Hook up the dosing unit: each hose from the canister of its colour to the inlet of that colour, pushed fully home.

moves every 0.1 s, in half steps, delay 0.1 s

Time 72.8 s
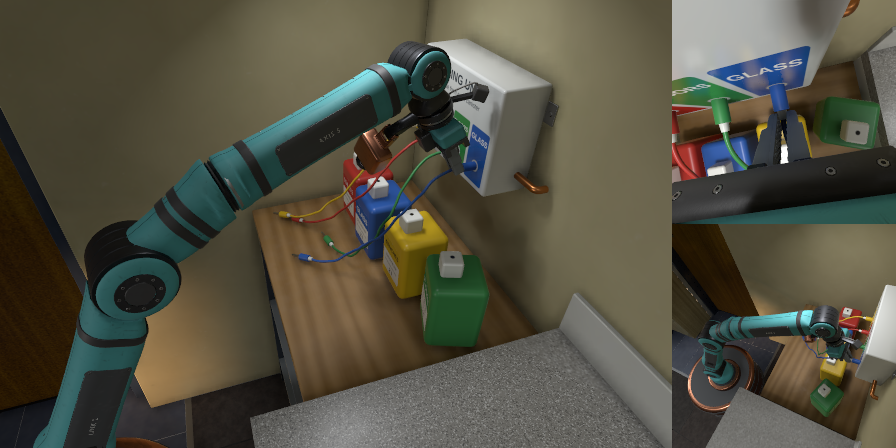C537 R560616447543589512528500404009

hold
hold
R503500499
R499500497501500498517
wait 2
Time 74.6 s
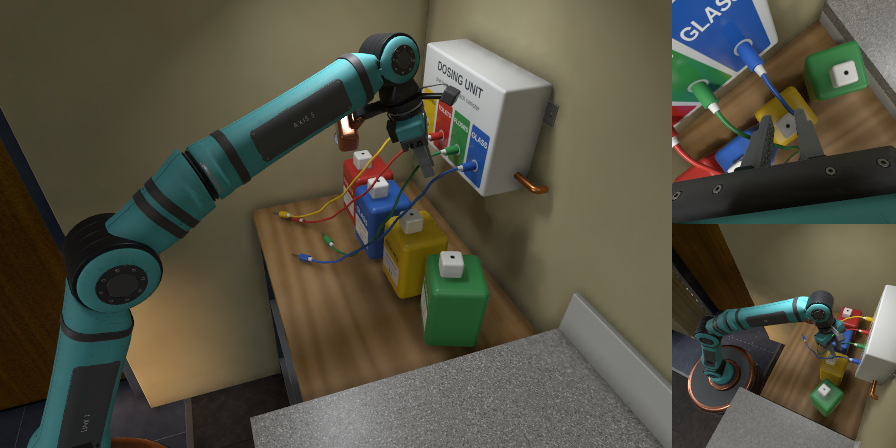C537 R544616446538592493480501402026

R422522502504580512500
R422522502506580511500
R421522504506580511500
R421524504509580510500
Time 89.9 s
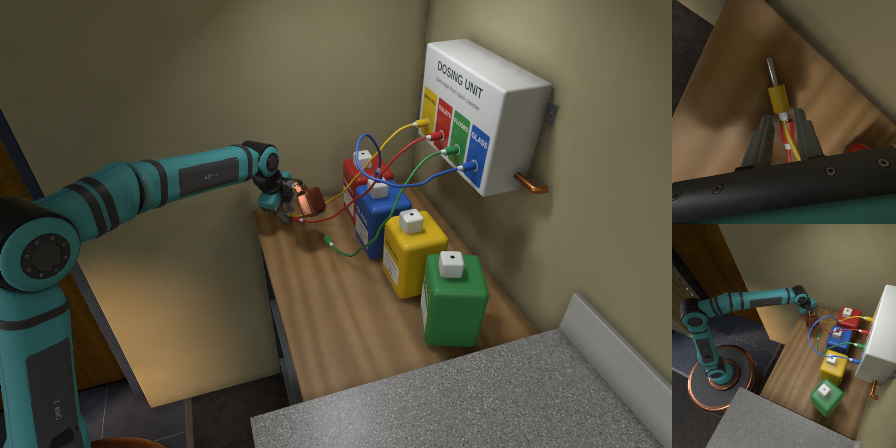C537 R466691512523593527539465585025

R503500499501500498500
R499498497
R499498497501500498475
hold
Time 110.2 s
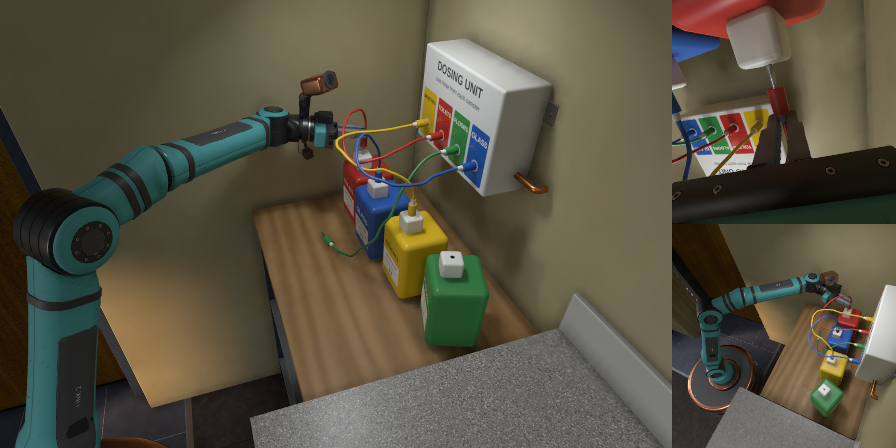C537 R519629517599511505495500600009

R500520496
R501524498499500504500
R503530499
R503532499500500506500
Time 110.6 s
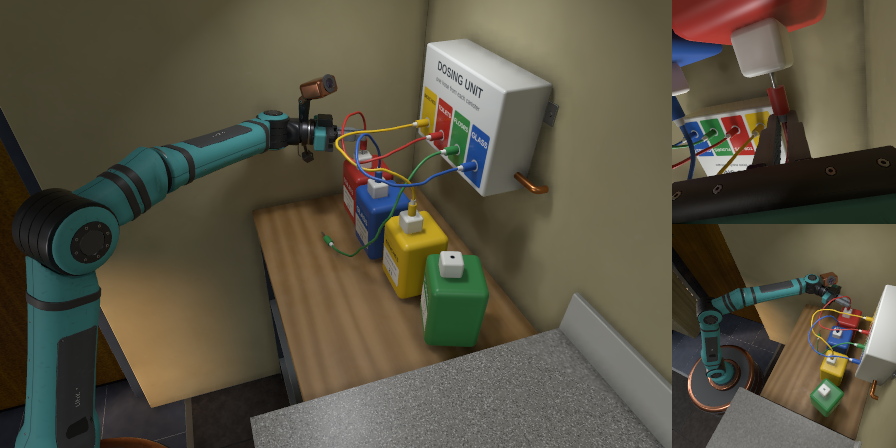C537 R519632517599511505495500600009

R504536500
R504542500
hold
hold
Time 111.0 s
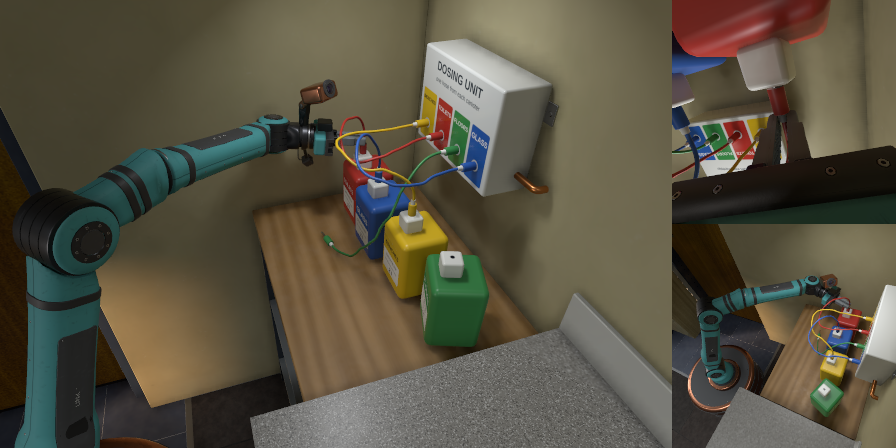C537 R518635517599512505495499600009

R504514500499500502500
R503506499500500500500
R503504499
R503504499499500502500
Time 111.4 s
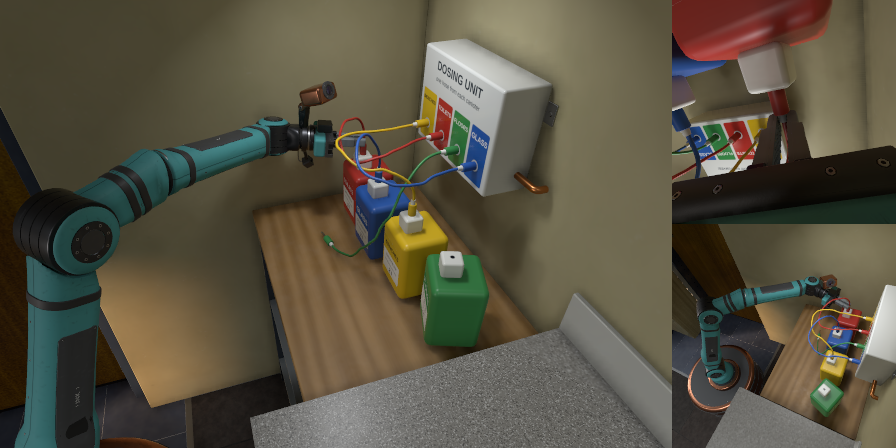C537 R518635517599510505495499600009

hold
hold
R503500497
R503498497499500502516
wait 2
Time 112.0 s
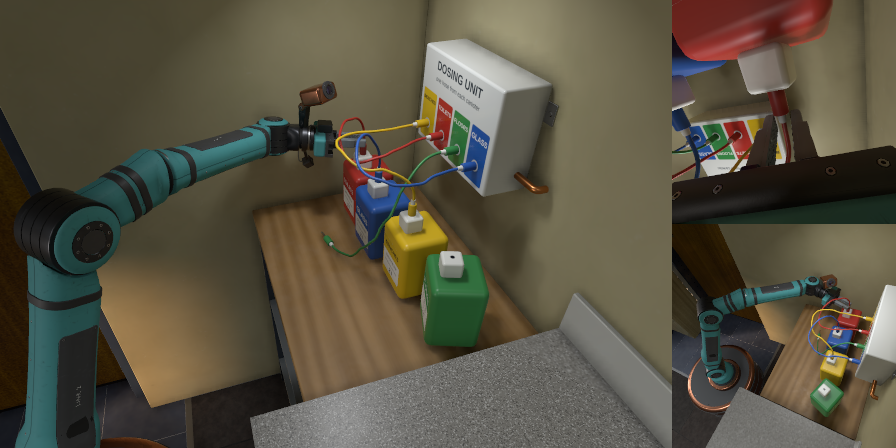C537 R519635517599511505495500600025

hold
hold
hold
hold
R467492496
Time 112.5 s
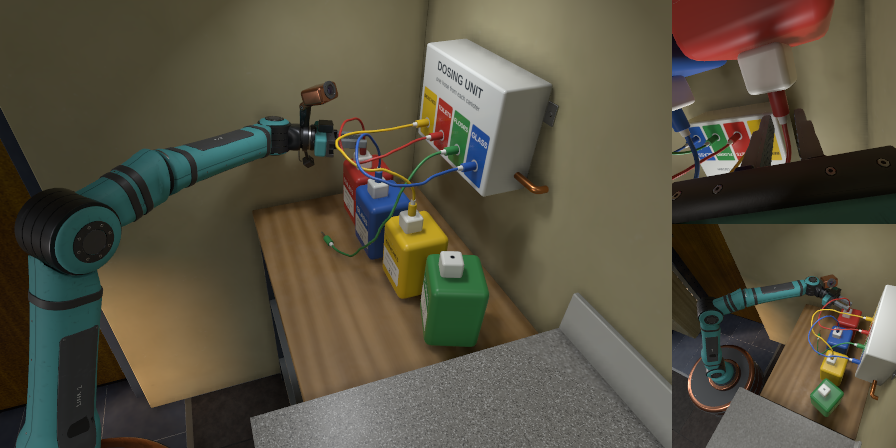C537 R519635517599511505495500600025

R440490494
R427494489501500503500
R434506481501502509500
R443534463501508524500
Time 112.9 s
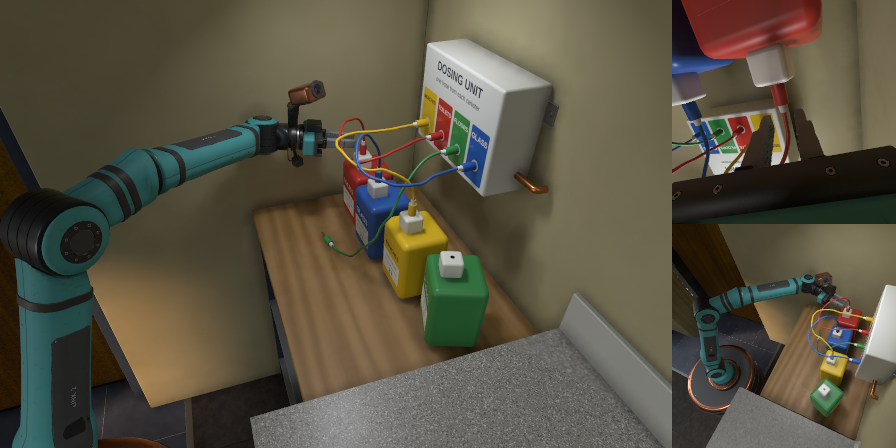C537 R510635516599511505495500600025

R445560449504516540500
R443582431507524554500
R442596422511534562500
R445602421514542565500
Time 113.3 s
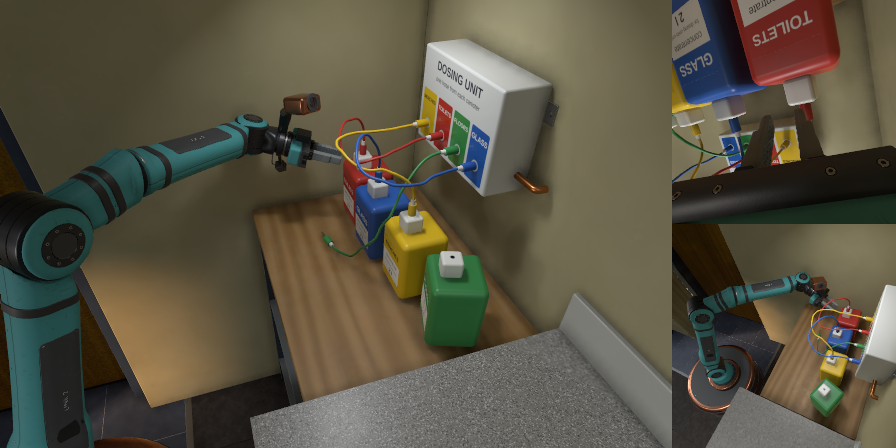C537 R501645508594533497504497600025

R449600427516548564500
R458590435520552559500
R466582442522556554500
R476574450526558550500
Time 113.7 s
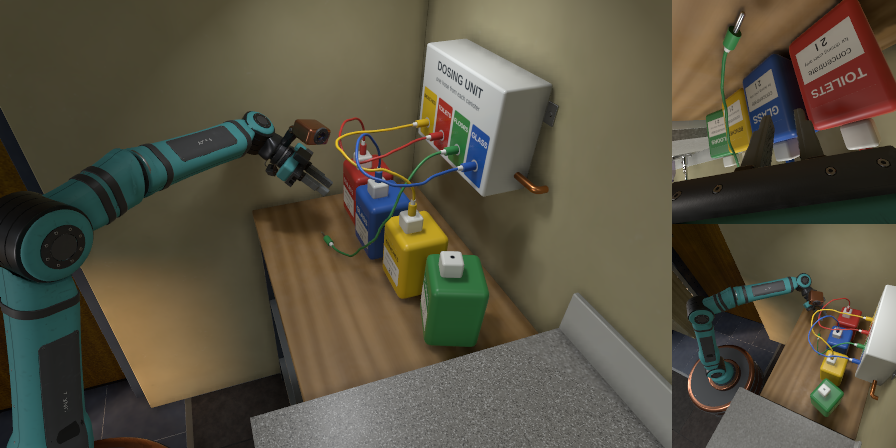C537 R494661496575563480532493595025

R484568458529560547500
R492562465534560545500
R497558469539558543500
R503556471546552541500
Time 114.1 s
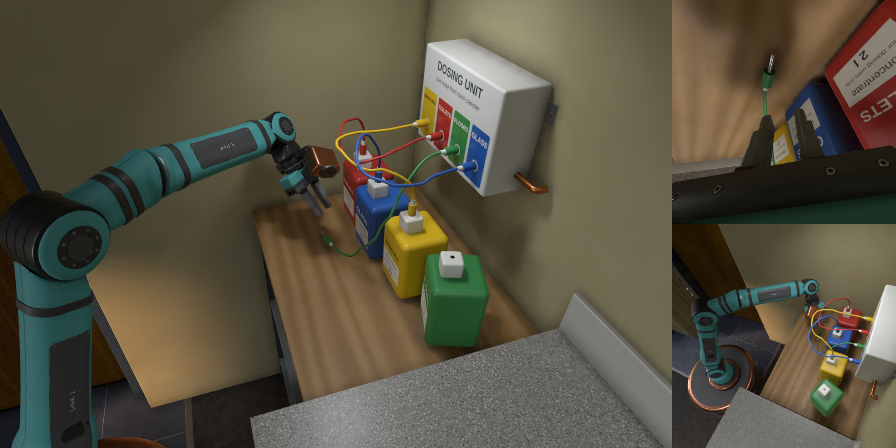C537 R491673490547584472563491577025

R506554472550548538500
R509548476549540534500
R508540479545532528500
R506524485531520518500
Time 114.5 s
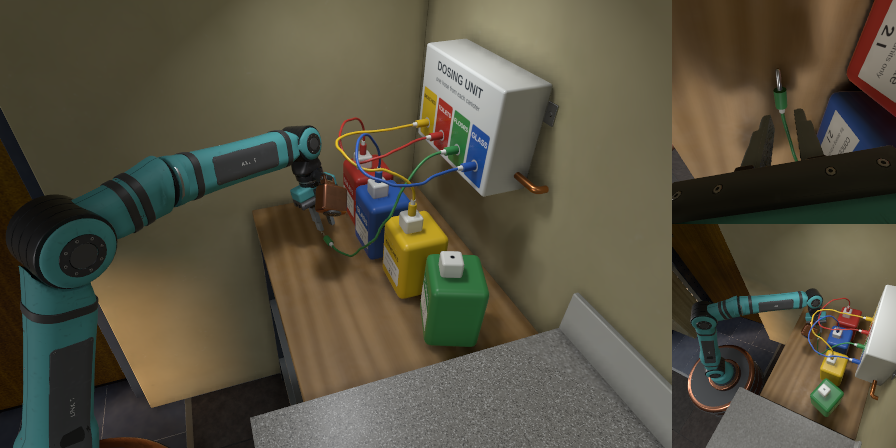C537 R492682486522597488583488555025

R504510491
hold
hold
hold
